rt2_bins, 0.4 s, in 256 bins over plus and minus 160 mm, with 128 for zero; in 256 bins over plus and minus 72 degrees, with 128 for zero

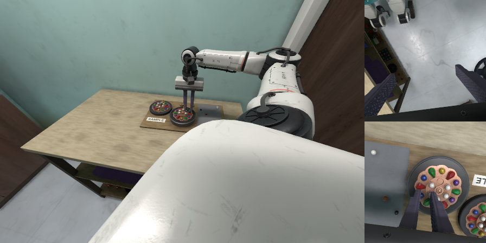R 342 -558 86, 0 0 -100, 94 35 0, 20. L 417 308 455, 0 0 -100, 0 100 0, 128. Base. Head -61 43. Camera 111 -73 484, 36 -64 -68, -87 -49 0

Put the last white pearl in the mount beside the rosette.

0 51 141 114 128 128 125 215 128 128 128 128 128 128 0 128 128 128 128 128
